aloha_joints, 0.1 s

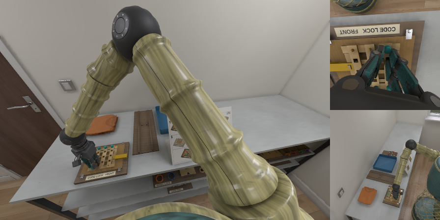R joints 130 -17 48 102 -43 -40 103, 546 274 901, 0 0 -100, 41 91 0, 14. Torso joints 637. Base. Camera 134 -23 1501, 77 -21 -60, -27 -96 0
[2.271, -0.294, 0.829, 1.773, -0.743, -0.703, 1.805, 0.13, 0.637, 0.000, 0.000, 0.000]

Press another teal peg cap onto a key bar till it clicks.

[2.247, -0.286, 0.836, 1.770, -0.784, -0.709, 1.834, 0.00, 0.638, 0.000, 0.000, 0.000]
